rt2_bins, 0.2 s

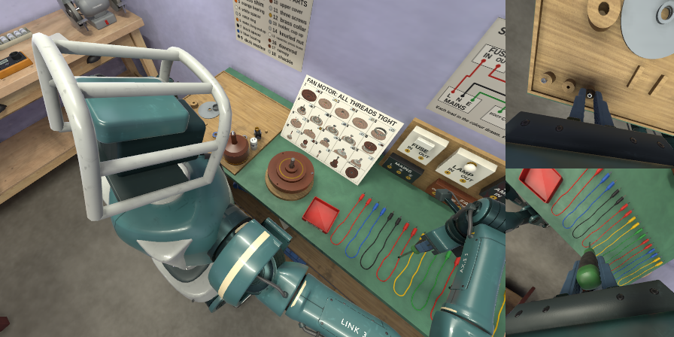R 401 -508 272, 0 0 -100, 89 -46 0, 29. L 346 581 41, 0 0 -100, 13 -99 0, 16. Base. Camera -10 -288 928, 36 37 -85, 68 -74 -3

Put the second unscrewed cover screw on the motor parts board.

0 128 128 128 128 128 128 254 128 128 128 128 128 128 202 128 128 128
